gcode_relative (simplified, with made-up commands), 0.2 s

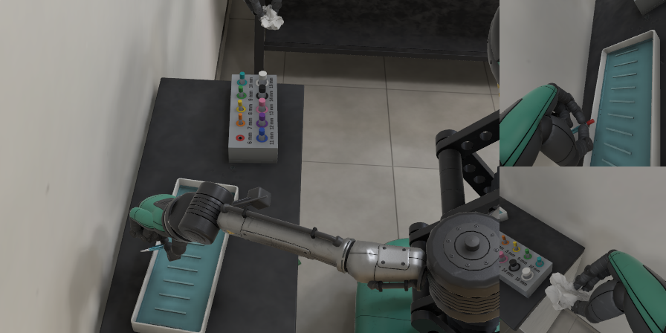R 507 -249 120, -10 36 -93, 96 28 1, 9, tips 13 28 126, 25 54 126, 7 51 127, -10 43 57, -22 42 51. L 601 302 64, 19 13 -97, -61 79 -2, 0, tips 18 -36 106, 19 -53 108, 7 -44 67, -10 -41 60, -22 -40 54. Base. Camera 385 897 960, 9 -65 -75, -99 -13 0

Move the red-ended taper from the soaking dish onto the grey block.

T1 G91 G1 X0.0 Y0.0 Z0.0 A0.0 B0.0 C0.0 S0.0
T2 G91 G1 X-11.3 Y-30.2 Z5.9 A-1.2 B2.4 C-14.5 S0.0
T2 M100 (thumb) 1.0 -1.1 0.0
T2 M100 (index) 1.0 1.0 0.0
T2 M100 (middle) 0.0 -0.9 -1.2
T2 M100 (ring) 0.1 -1.0 -2.1
